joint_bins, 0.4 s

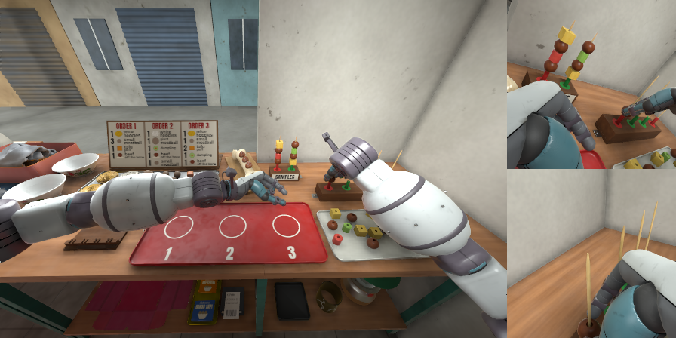R joints 80 37 -42 112 17 -102 108, 825 -201 109, 44 26 -86, 51 -86 0, 14, tips 22 34 153, 24 83 155, 9 56 79. L joints 94 56 -78 120 49 -22 100, 680 -5 106, -7 -89 -44, -100 6 3, 16, tips 21 -32 153, 23 -83 155, 8 -54 92. Torso joints 379. Base. Head 10 34. Camera 241 15 508, 82 14 -56, 17 -98 0

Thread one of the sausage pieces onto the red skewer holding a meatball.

119 140 136 143 133 126 128 50 128 127 128 128 129 128 127 127 135 128 128 128 128 128 128 128 34 128 128 128 128 128 128 128 128 128 128 128 128 128 128 128
